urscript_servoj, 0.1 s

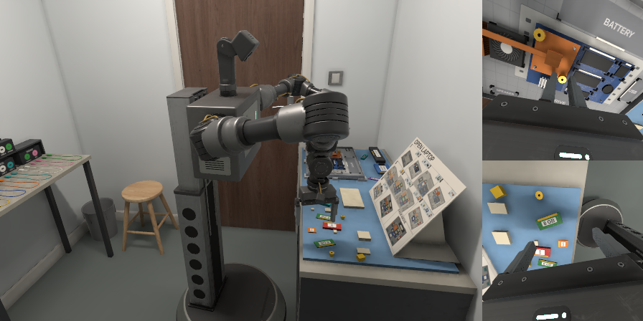R joints 113 23 -125 132 -58 0 -99, 397 -187 903, 0 0 -100, -93 -36 0, 110. L joints 101 69 -115 103 -75 1 136, 435 512 863, 0 0 -100, 23 -97 0, 22. Torso joints 706. Base. Camera 414 -1078 1509, -26 88 -40, 96 27 -4
servoj([1.9662, 0.4057, -2.1750, 2.2962, -1.0069, 0.0013, -1.7333]) # right
rq_move(0) # right
servoj([1.7706, 1.2097, -2.0153, 1.7958, -1.3069, 0.0090, 2.3771]) # left
rq_move(204) # left
set_torso([0.706])
set_base([0.000, 0.000, 0.0000])

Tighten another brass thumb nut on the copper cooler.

servoj([1.9673, 0.4058, -2.1744, 2.2962, -1.0070, 0.0023, -1.7333]) # right
servoj([1.7459, 1.2128, -1.9780, 1.7907, -1.3235, 0.0058, 2.6855]) # left
set_base([0.000, 0.000, -0.0002])
